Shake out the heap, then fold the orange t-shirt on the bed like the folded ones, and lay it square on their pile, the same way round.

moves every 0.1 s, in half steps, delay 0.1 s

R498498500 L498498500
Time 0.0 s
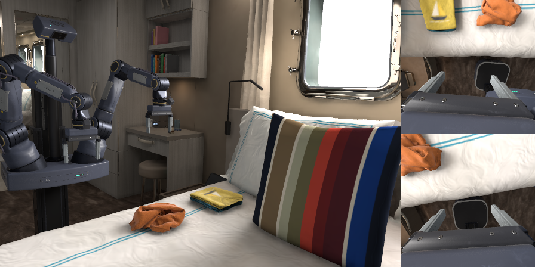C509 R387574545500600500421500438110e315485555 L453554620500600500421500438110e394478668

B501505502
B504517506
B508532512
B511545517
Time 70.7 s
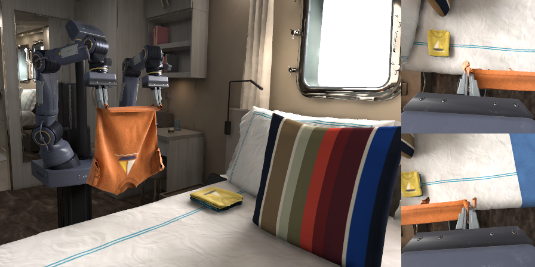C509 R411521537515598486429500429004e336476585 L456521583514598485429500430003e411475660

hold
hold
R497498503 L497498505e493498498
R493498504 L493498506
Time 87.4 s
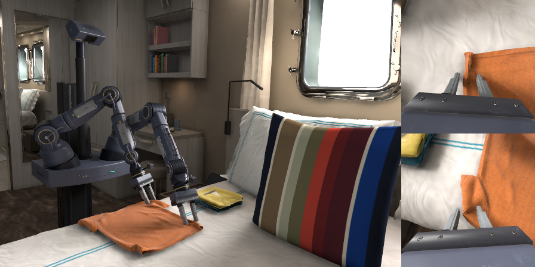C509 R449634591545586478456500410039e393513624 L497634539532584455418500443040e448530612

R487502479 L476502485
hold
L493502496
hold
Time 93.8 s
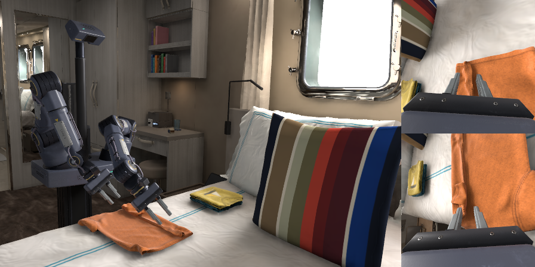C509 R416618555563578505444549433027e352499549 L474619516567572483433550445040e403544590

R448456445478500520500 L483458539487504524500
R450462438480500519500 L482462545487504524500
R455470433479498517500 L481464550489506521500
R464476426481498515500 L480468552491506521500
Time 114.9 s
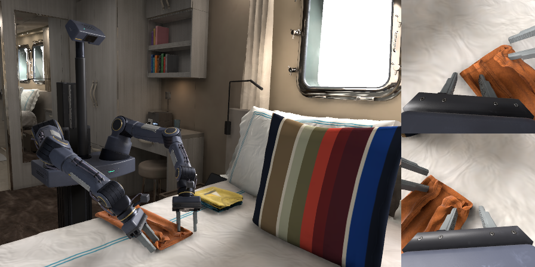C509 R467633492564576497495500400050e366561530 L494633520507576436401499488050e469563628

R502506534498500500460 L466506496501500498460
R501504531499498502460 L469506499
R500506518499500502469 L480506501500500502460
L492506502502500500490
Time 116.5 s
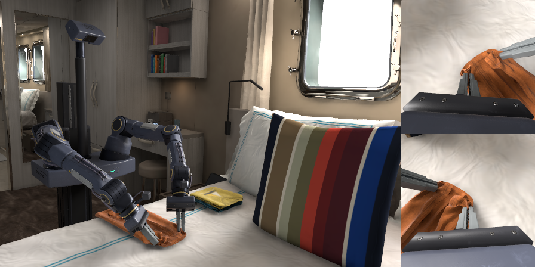C509 R468633498564576497495500400003e364557529 L488633519507576436401499488003e468559628

R491462504500500498500 L496464507
R487456505e479472491 L492456510e508476515
R483450508500500498500e475466492 L489450513498500500500e511468518
R482444511500500498500 L486444518e509458520
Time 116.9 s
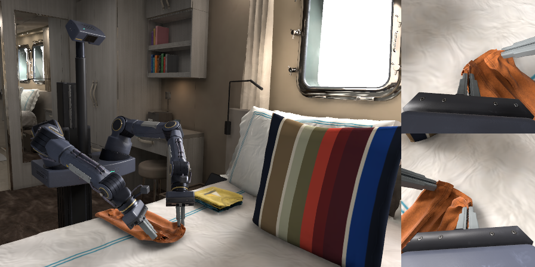C509 R466627498565576497495500400003e361552528 L487627520508576436401500488003e470554630

R476438518500500498500 L481440523498500500500
R471438524 L474438527498500499500
R466438531501500498500 L466440531
R463444536501500498500 L461444534498500500500
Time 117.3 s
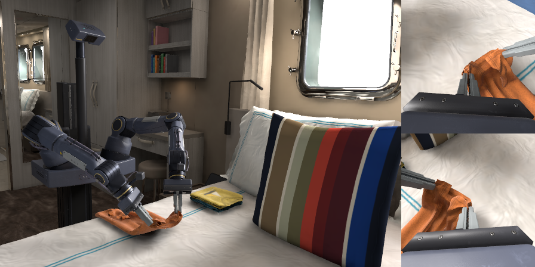C509 R462615501566575496495500400003e355540527 L484616524508575434401500487003e471542635

R458448541499500496500 L456448539
R453454544 L453454544498502500500
R450458547500498498500 L449458545e485434530
R446462550 L446464550498500500500e478432528
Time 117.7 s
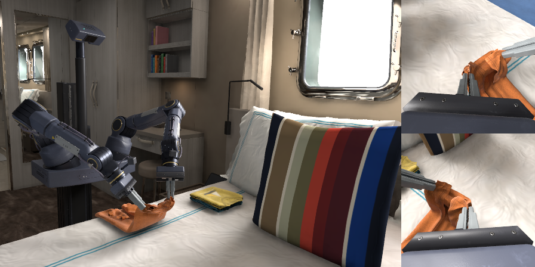C509 R453605509567574496494500400003e346526528 L475605532508574433401500488003e469527641

R445470552501500498500 L442470551496500501500e468428522
R441476553 L441476553496500499500e458424514
R439482556500500498500 L439482556e455430511
R438486558500500498500 L436490559e475456523
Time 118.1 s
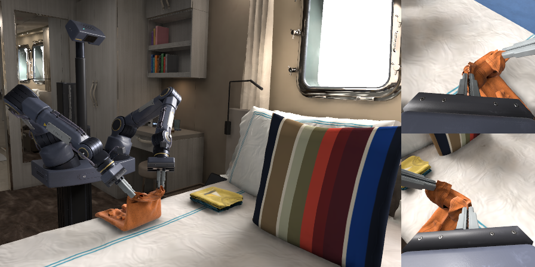C509 R442599520568573496495500400003e337513533 L464599542508572431401500488003e462511646

R438494560500498498500 L436498559e507492539
R440500558501498498500 L438504558498500500500e528516547
R439506556 L439506556496500501500e531524542
R439510556500500498500 L439510554
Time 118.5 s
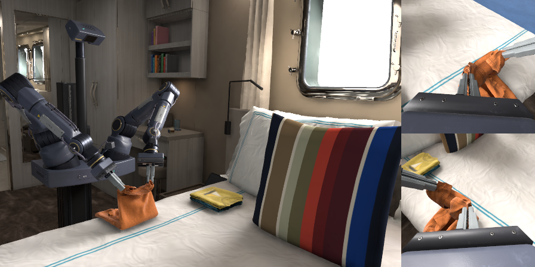C509 R430597531570572497495500400003e330504539 L452598554509572431401500488003e462507653

R443516553499500496500 L443516553498500499500
R445524552 L445524552498500499500
R448530550500500498500 L448530548496500501500
R454534546500500498500 L453534542
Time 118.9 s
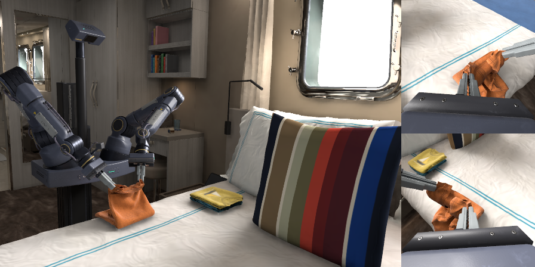C509 R419600541571570496495500400003e327498544 L441600563509571430401500488003e468513659

R457538541 L457540541498500499500
R458544539500500498500 L458544539498500499500
R463548534 L463548534e525572484
R468552528500500498500 L470550528498500500500e521572483
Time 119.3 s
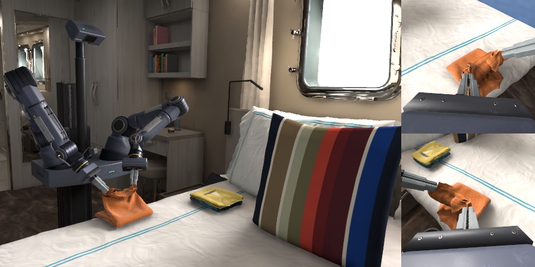C509 R409608551572569496495500400003e332498544 L431609573509569428401500488003e474526659

R477550522 L477550522498500499500e519572485
R481548517500500498500 L481550517e519582491
R486544512500500498500 L487546513498500500500e521608518
R490538509 L490540509
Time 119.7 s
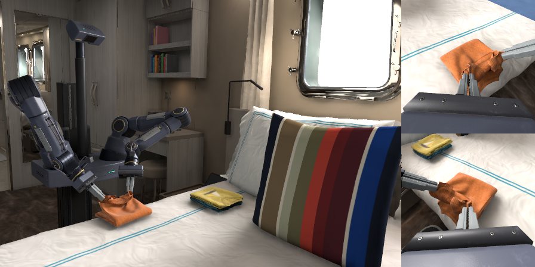C509 R404618555573568496495500400003e338507537 L426618577509568427401500488003e478541656

R496530507500500498500 L493530506e508662568
R497524505 L497522503498500499500e495672580
R499516502 L501516504e485634567
R498510500 L500508502e486568536
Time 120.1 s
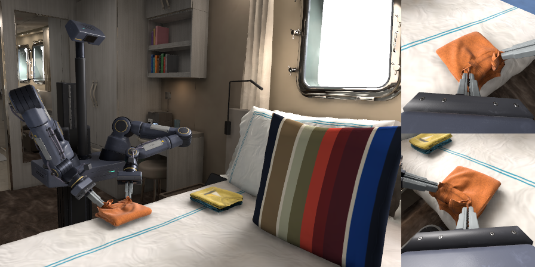C509 R403626557574567496495500400003e341515533 L424626579509567427401500488003e480571667

L500504500e492532516
hold
hold
hold
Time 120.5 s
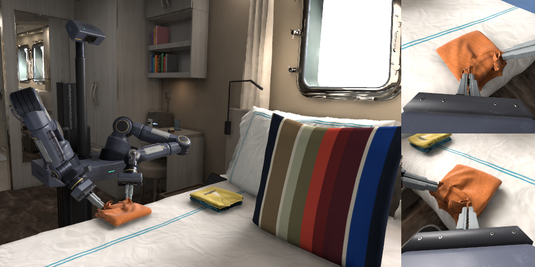C509 R402627557574567496495500400003e342517532 L425628579509567426401500488003e478580672

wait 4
R502494500 L500494500
R503486497 L503486497
R508478492 L508476492
R512472489 L512470489
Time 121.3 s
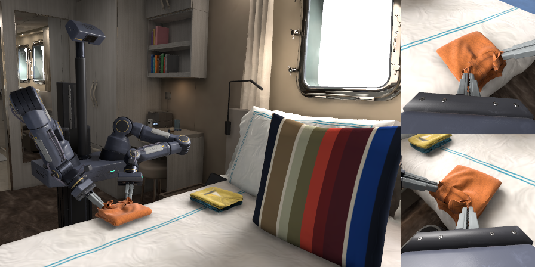C509 R403626556574567496495500400003e342515532 L425627578509567426401500488003e479579672

R517470486 L517468486
R517470484 L519470485
R519474483 L521472483
R520476481500500498500 L520476481
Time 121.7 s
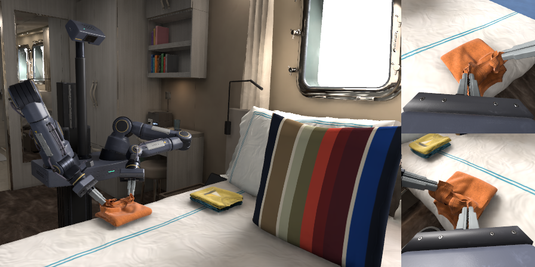C509 R406621554574567496495500400003e339509536 L428621576509567426401500488003e480572671

R522480480 L523480478498500500500
R523482478501500496500 L525482477496500499500
R523484478500500492500 L527486477493500498500
R523488478500500490500 L525488477491500498500
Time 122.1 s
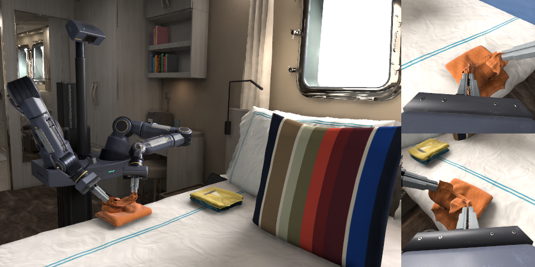C509 R411617549575566496495500400003e337507537 L433617571509566425401500488003e481567671

R519492483498500492500 L520490481492500500500
R514494488499500494500 L514494488494500499500
R505496495 L507496494
hold
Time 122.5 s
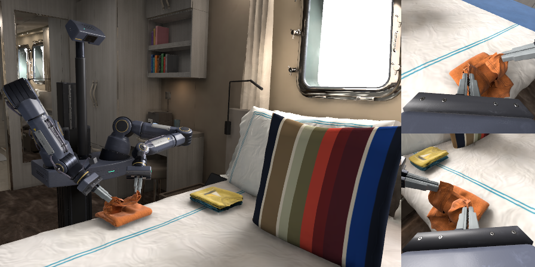C509 R415615545578562496495500400003e335509535 L437615567509562422401500488003e481567672

hold
hold
R502494500 L500494500
R505488497 L503488497
R510478491500500502500 L508478492502500500500
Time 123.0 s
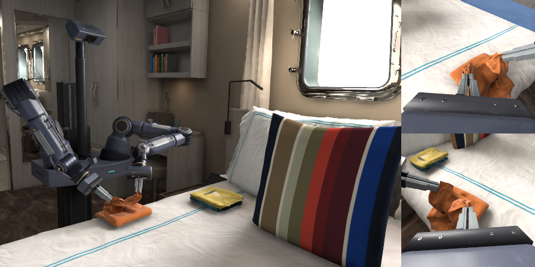C509 R415614545579562496495500400003e335509535 L438615567510562422401500488003e481567672

R514468488501500504500 L513468487504500501500
R520456481499500506500 L520456481506500501500
R525450477500500508500 L525450477506500501500
R530446470500500508500 L532448472508500500500
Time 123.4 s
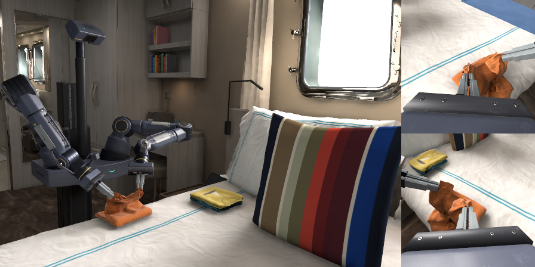C509 R418609542577564496495500400003e332505538 L441609564510564424401500488003e482559670

R533448467500500508500 L536448469509500502500
R537456464499500506500 L537454464509500502500
R542466463499500506500 L540464462506500501500
R543480459501500506500 L545480458506500501500
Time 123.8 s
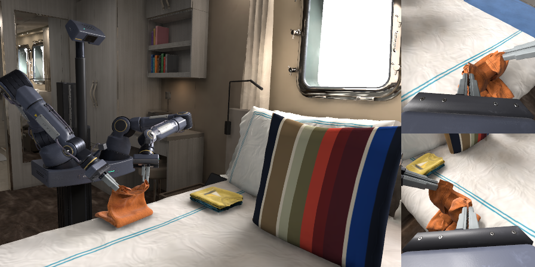C509 R425598536573568496495500400003e328502540 L448599557509568428401500488003e480543667

R549486455501500506500 L549488457e494490475
R547492456 L547492458504500499500e498504474
R541494465499500502500 L541496463504500499500
R521502483 L520502481
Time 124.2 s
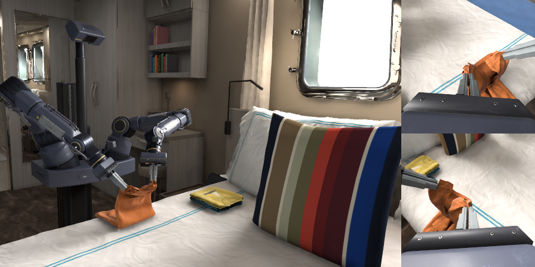C509 R435596527570571497495501400003e330509535 L458596548509571430401500488003e479540661

R502512500 L502512500
R485526514500500498500 L485524516498500499500
R475534523499500496500 L477536524496500499500
R470540528 L470542528
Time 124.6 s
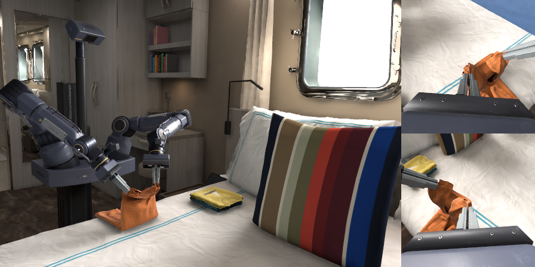C509 R437597525570571497495500400003e332510534 L460597546509572431401500488003e479541660

R466538531499500496500 L466538531496500501500
R463538536 L463538536496500501500
R458538537501500496500 L458538539496500499500
R457538541 L457540541496500499500
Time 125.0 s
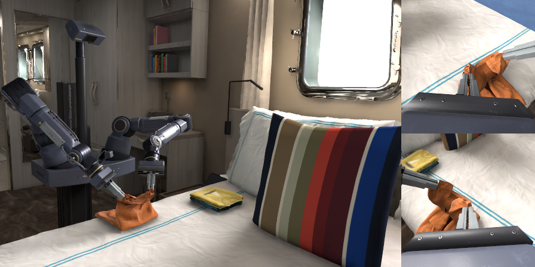C509 R430607531572569496495500400003e335508536 L453607553509569429401500488003e481548663

R453540542499500496500 L455540542496500499500
R457536541499500496500 L456536539
R456536539 L456534539498500499500
R458534539501500498500 L458532539496500499500
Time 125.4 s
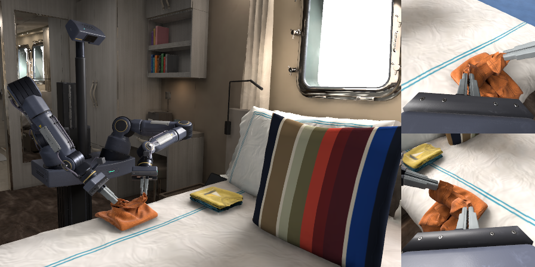C509 R421614539574567496495500400003e338507537 L444615561509567427401500488003e481559667

R462530538499500496500 L459530537
R461528536 L461530536498500500500
R463526534500500498500 L463526534498500500500
R466522529500500498500 L466522531
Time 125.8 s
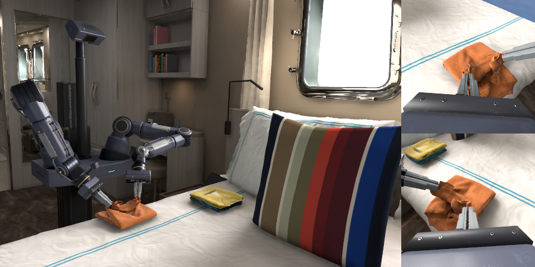C509 R413621547575566496495500400003e341511535 L436621568509566425401500488003e481570671

R471518525500500498500 L471518525498500499500
R477514522 L477514522
R482512519500500498500 L481512517
R488508511 L486508512
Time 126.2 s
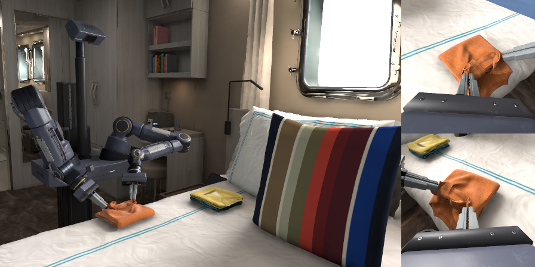C509 R407625552576565496495500400003e343515533 L430625574509564424401500488003e479578673

R491506506 L492504508e496520507
Le498514507
R499498502
hold
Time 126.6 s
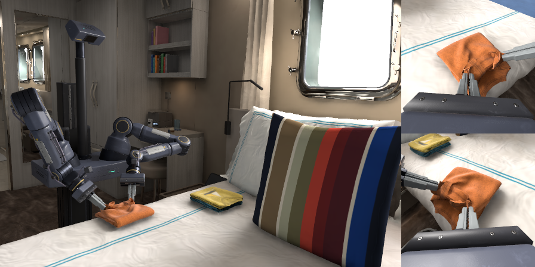C509 R405627554576564496495500400003e343517532 L428627576509565424401500488003e478581674

hold
R499500502500500500519 L498500500498500500519
hold
L499500502500500500500
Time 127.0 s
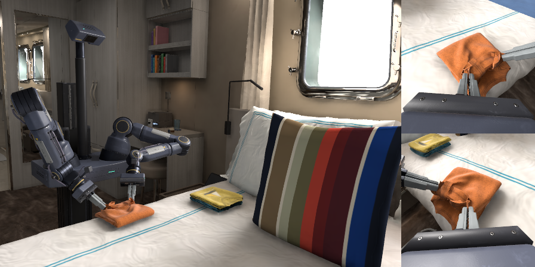C509 R406627554576564496495500400003e343517532 L428627575509564424401500488003e478582674

L500498502
hold
hold
hold
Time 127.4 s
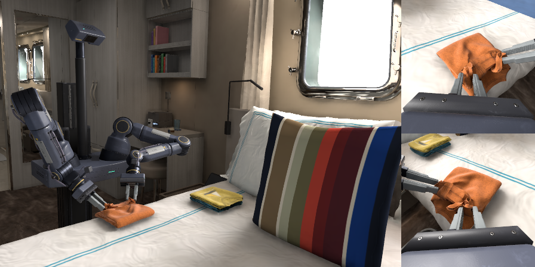C509 R405627554576564496495500400022e343517532 L428627576509564424401500488022e478582675

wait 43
R498498500
R497496503 L497496503
R493494506 L491496506e497510503
R486494512 L485494514e487536515
R478494518 L482494521e475566531
R470492522 L476492528e452604547
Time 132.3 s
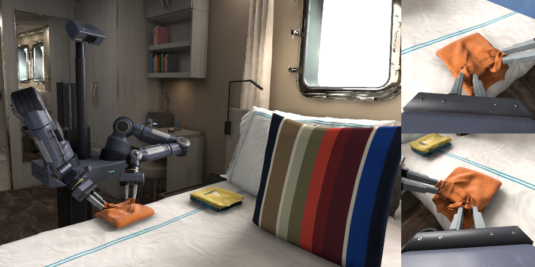C509 R405626555576564496495500400022e343516532 L427626576509564424401500488022e477584676

R464488523 L475490533e425630555
R463480517 L479480534
R465470508 L490468533e498498517
R472452496 L501452531e526454506
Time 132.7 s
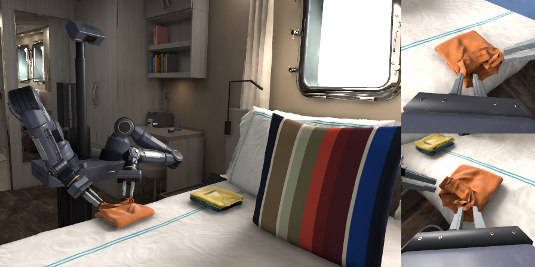C509 R398624559576564496495500400022e339515533 L423625582509564424401499488022e466604685

R478444487 L510444524e528450506
R487458489 L510458514e517468502
hold
hold
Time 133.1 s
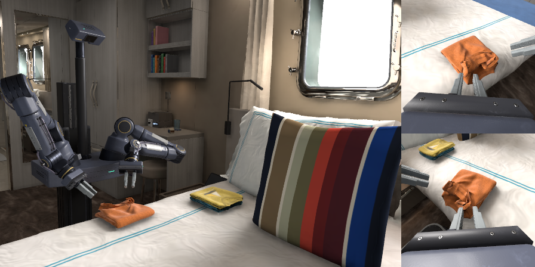C509 R393614558576564496495499400022e330504538 L424614588509564424401500488022e471596687

hold
hold
hold
R502498500500498502478 L501498498502502500478
R507498496501494504500 L504498493504506499500
